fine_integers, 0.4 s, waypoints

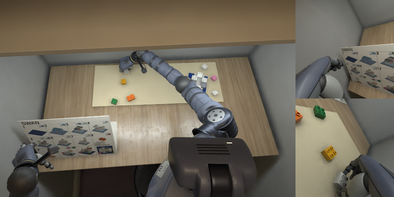R 688 -297 29, 22 -11 -97, 47 88 0, 18, tips 15 24 125, 15 70 125, 6 44 74, -10 40 66, -22 39 59. L 503 314 340, 0 0 -100, -100 0 0, 96, tips 15 12 123, 21 -106 124, 4 -106 125, -13 -107 122, -28 -104 102. Camera 167 85 1098, 24 -29 -93, -74 -68 2
68798,-29658,2910,7050,28149,-852,1761,1515,2409,12456,1518,6969,12540,626,4371,7399,-984,4001,6575,-2152,3946,5914,50307,31371,33994,22213,-22212,-2,9600,1501,1196,12309,2111,-10564,12424,397,-10618,12530,-1256,-10691,12154,-2816,-10436,10223

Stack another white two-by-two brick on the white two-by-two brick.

68819,-29647,3408,7295,28082,-883,9,1666,4397,11874,1766,5011,11962,627,4372,7099,-984,4001,6275,-2105,3946,5605,50314,31341,34001,22210,-22213,-2,9600,1500,1195,12309,2112,-10563,12425,396,-10617,12531,-1257,-10692,12153,-2816,-10436,10223
